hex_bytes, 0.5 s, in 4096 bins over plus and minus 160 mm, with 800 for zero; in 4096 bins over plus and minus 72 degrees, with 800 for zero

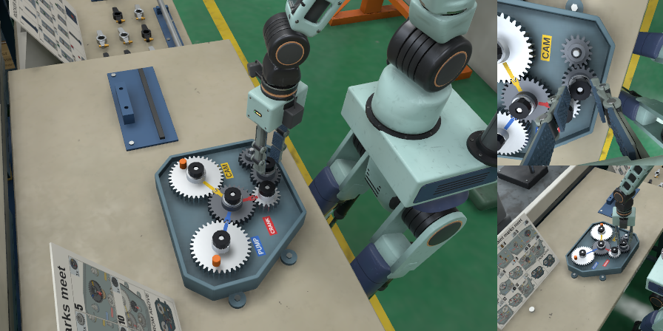R 90 726 652, 0 100 1, 71 0 70, 35. Base. Camera 828, 5 75 65, 100 -7 0

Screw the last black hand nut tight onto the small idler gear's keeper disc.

800800800800800800DE2800800800
